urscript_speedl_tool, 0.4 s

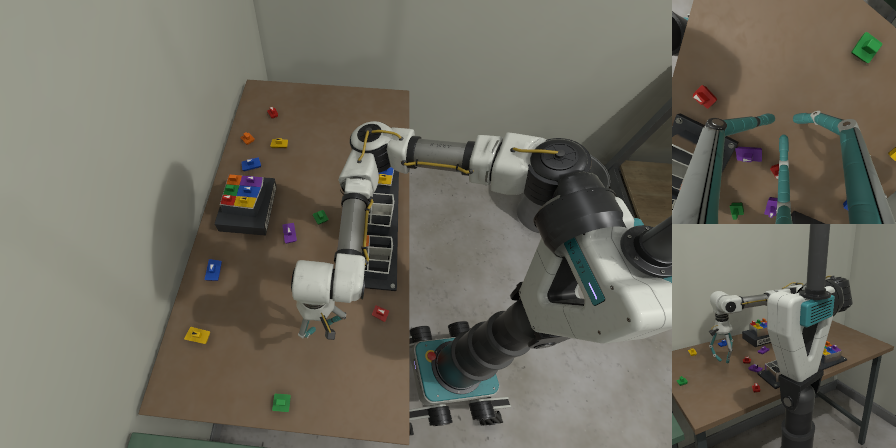R -44 978 272, 0 100 1, -100 0 9, 32, tips 0 -23 199, 19 11 199, -20 11 200. Base. Camera 1946, 0 86 50, 100 0 0

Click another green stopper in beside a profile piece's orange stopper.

speedl(in_tool([0.264, 0.107, 0.006, 0.01, -0.01, -0.03]), a=5)
rq_move(208)
set_thumb([0.000, 0.000, 0.000])
set_index([0.000, 0.000, 0.000])
set_middle([0.000, 0.000, 0.000])
set_base([0.000, 0.000, 0.000])
